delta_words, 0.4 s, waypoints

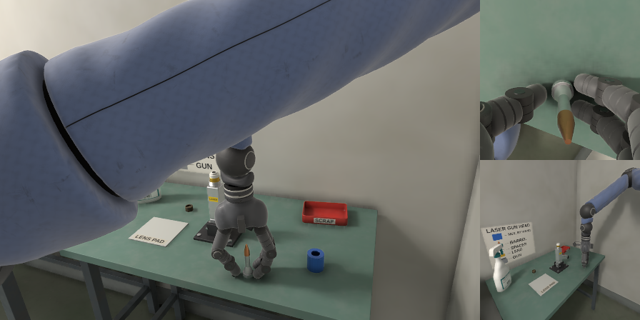R -16 501 625, 3 100 0, 100 -3 2, 27, tips 0 -25 177, 15 24 178, -15 24 178. Base. Camera 525, -2 36 93, 100 6 0

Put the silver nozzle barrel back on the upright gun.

R left 1 down 2 away 1 tipaway 0 close 11t500505500i500495500m500495500 B500500500
